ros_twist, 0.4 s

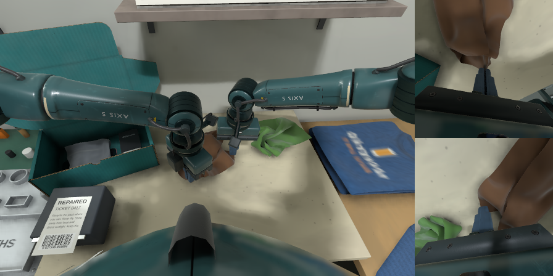R 490 -104 13, 0 3 -100, 6 100 3, 0. L 381 24 57, 0 1 -100, -80 -60 -1, 2. Base. Head -3 48. Camera 108 -4 501, 67 -4 -74, -5 -100 0

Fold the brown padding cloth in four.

right_twist: {linear: {x: 0.000, y: 0.000, z: 0.000}, angular: {x: 0.00, y: 0.00, z: 0.00}}
right_gripper: {position: 0.000}
left_twist: {linear: {x: -0.058, y: -0.018, z: -0.012}, angular: {x: 0.00, y: 0.00, z: 0.18}}
left_gripper: {position: 0.002}
cmd_vel: {linear: {x: 0.000, y: 0.000}, angular: {z: 0.000}}
head: {pan: 0.00, tilt: 0.00}
